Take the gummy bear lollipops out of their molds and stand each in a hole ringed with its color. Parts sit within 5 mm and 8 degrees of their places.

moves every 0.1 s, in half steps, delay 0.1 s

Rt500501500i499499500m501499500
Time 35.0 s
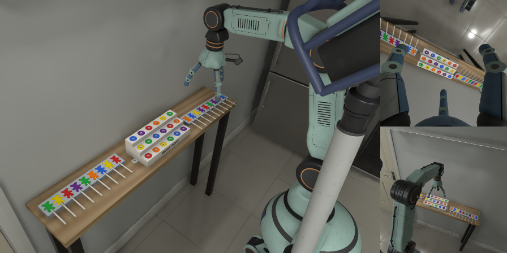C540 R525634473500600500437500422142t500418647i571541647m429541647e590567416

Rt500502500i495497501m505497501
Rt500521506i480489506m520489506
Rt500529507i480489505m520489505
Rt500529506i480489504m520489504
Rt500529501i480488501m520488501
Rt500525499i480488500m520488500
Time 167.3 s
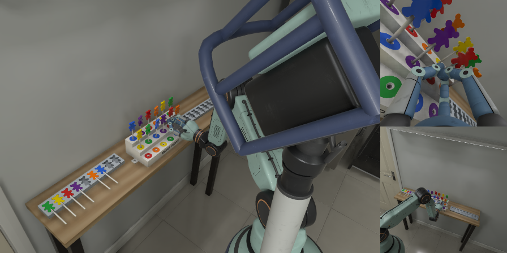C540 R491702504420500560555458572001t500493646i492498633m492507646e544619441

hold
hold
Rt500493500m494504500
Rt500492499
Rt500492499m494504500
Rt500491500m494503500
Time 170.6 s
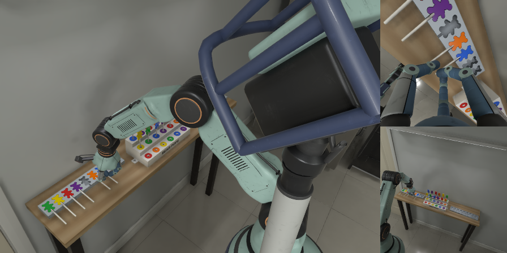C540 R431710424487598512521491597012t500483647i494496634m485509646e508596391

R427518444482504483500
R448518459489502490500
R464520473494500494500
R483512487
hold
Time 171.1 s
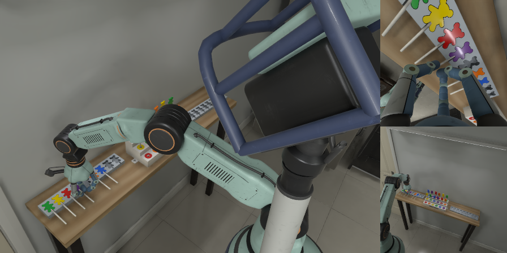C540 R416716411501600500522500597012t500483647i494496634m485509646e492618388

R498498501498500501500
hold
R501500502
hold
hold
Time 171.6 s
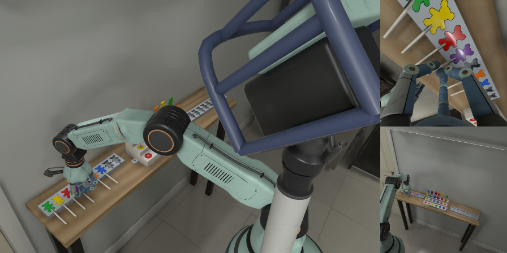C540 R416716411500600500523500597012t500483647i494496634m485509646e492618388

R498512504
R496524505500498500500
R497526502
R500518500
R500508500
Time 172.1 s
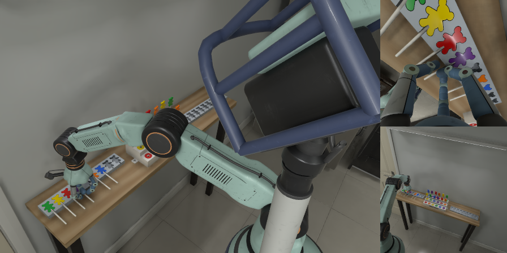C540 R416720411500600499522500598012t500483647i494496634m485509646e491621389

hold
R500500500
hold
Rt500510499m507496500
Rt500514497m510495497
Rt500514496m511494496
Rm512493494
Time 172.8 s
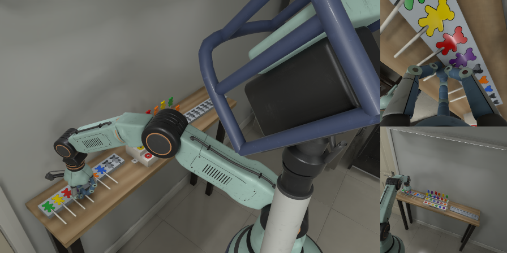C540 R416720411500600500522500598003t500491646i493498634m490506646e491621389

Rm512492493
Rt500513493
hold
hold
hold
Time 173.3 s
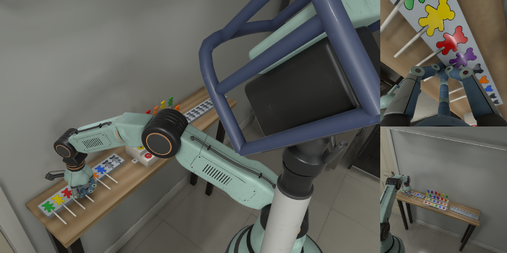C540 R416720411500600500522500598001t500492646i493498633m492507646e491621389

Rm510491493
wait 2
R498492501501500502500
R499482503
R501470502
R505458504501498502500
R530446517510494512500
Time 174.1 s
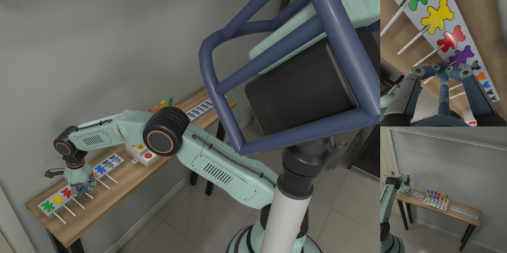C540 R416716412499600500521500598001t500493646i493498633m492507646e493616388

R561440533520490525500
R589440548526488533500
R603450558527486535500
R607458565529486539500
R606462568528488541500
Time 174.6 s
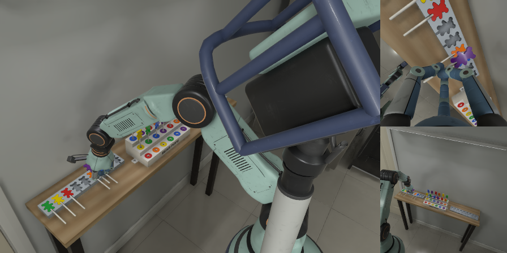C540 R432702422475596516514487598001t500493646i493499633m492507646e512590388

R605466569526490545500
R602472575524492546500
R600476584524494546500
R596478589524498546500
R592484591523504547500
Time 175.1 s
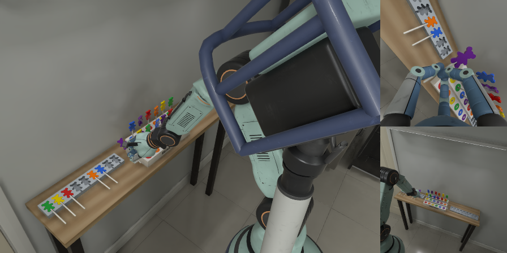C540 R459693443437571533515469594001t500493646i493499633m492507646e535576392

R590492595522506546500
R586500599519508542500
R583508602518510540500
R579514604518512536500
R577520608519512533500
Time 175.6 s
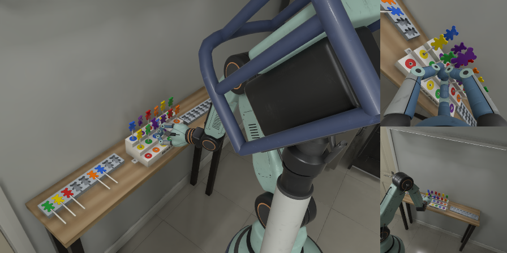C540 R484690472417530548536462586001t500493646i493498633m492507646e544590420

R574526607520510528500
R571530602521510522500
R565532592518510517500
R553532580514510510500
R536528560510508505500
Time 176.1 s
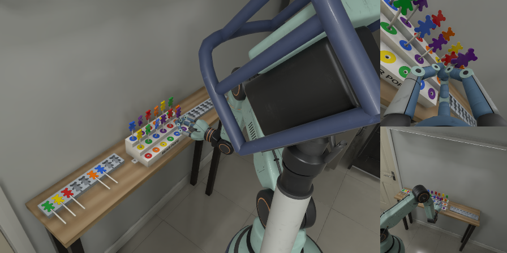C540 R502695497418505557550459576001t500493646i493498633m492507646e552609438

R521522541507506503500
R510512520
hold
R500500500
hold
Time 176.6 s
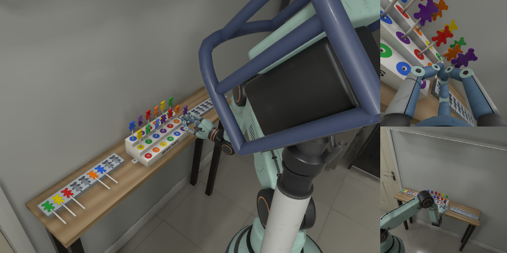C540 R507700507420500560554456572001t500493646i493498633m492507646e555617444

hold
R500506500
R500510500
R500512500
R500510500
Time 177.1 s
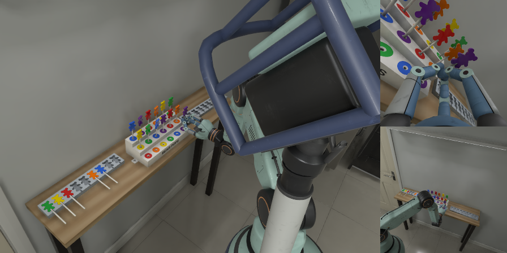C540 R507701507420500560554457572001t500493646i493498633m492507646e555618444

R500510500
R500510500
R500512500
R500512500
R500512500
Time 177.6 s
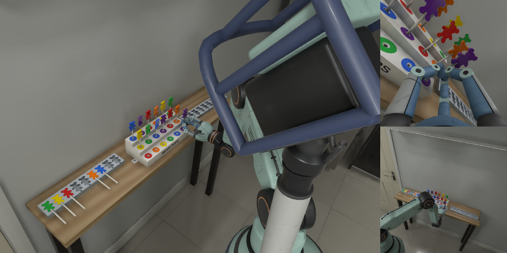C540 R507704507420500560554457572001t500493646i493498633m492507646e555621445

R500512500
R500512500
R500512500
R500512500
R500508500
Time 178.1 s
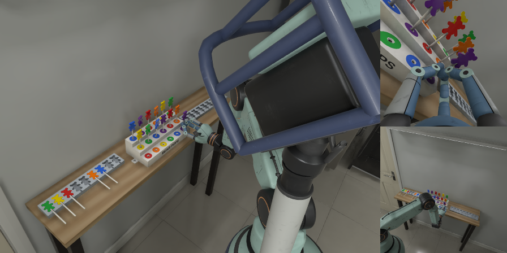C540 R507708507420500560554457572001t500493646i493498633m492507646e555624447

hold
hold
Rt500499498m497501499
Rt500492499m494504500
Rt500492498m494504499
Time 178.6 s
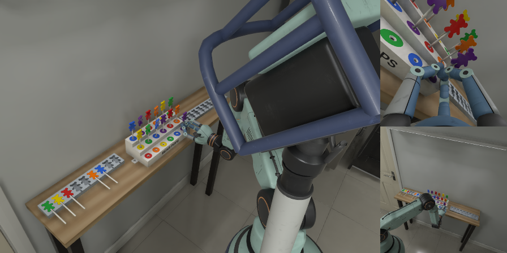C540 R507708507420500560554457572005t500490645i493497633m490508645e555625447

Rt500492500m493504500
Rt500496502m497500501
Rt500499502m499498501
Rm501498501
hold
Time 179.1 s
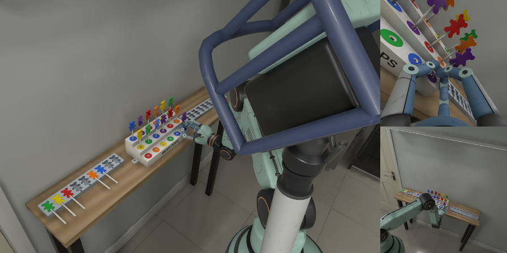C540 R507708507420500560554457572013t500483646i494496634m484510646e555625447

hold
Rm500499500
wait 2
R507498496497500495500
R514496489492500491500
R524490482488500484500
R523486473483500477500
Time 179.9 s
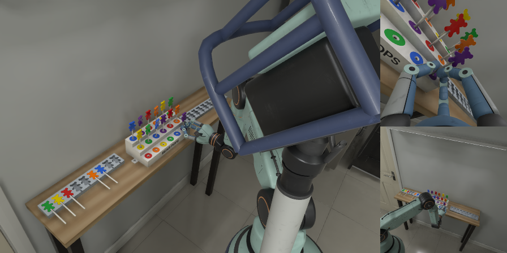C540 R509708505420506560552457574012t500483646i494496634m485509646e556622446

R497486454477500472500
R462490436476502470500
R433492419477498467500
R418494410477494467500
R415496409478492464500
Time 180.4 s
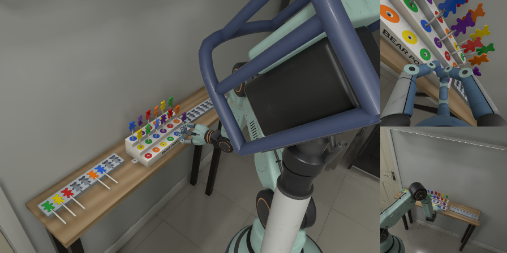C540 R502706489426538555540459582012t500483646i494496634m485509646e551600432

R412498409480492461500
R409500411481492458500
R408504414480494456500
R405504416477498453500
R402506420476502454500
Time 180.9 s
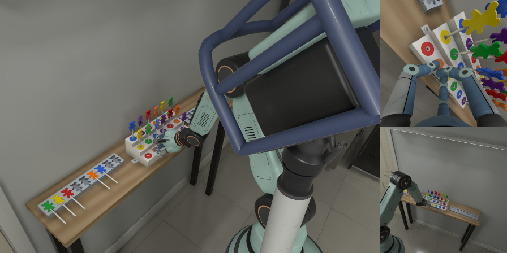C540 R475707462448576540519465592012t500483646i494496634m485508646e533583404

R402506427474506455500
R404510433471508457500
R397514434467512459500
R391516436464514461500
R398518446465512467500
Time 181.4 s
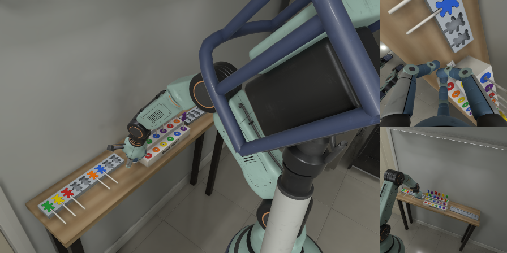C540 R449710442485597518518484597012t500483646i494496634m485508646e515593397

R407520457468510475500
R434520473478506483500
R457522484486502492500
R479516492493502497500
R494506499
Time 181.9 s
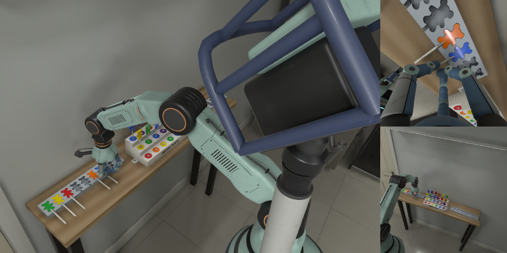C540 R433715434500600500521500598012t500483646i494496634m485508646e501610399

hold
hold
R499512503
R497524502
R498524501
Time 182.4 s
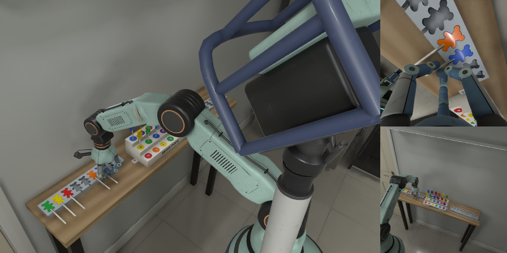C540 R433718434500600500522500598012t500483646i494496634m485508646e500613400

R500516500
hold
R500504500
hold
hold
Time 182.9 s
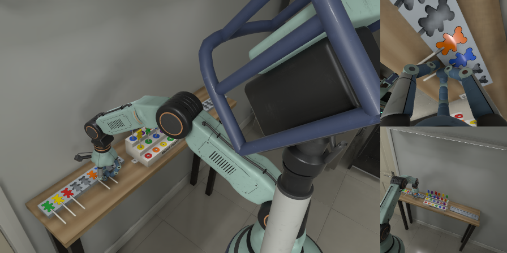C540 R433720434500600500522500598012t500483646i494496634m485508646e499614400

Rt500510499m507496500
Rt500514497m510494497
Rt500514496m511494496
Rm512493494
Rt500509496m513492492
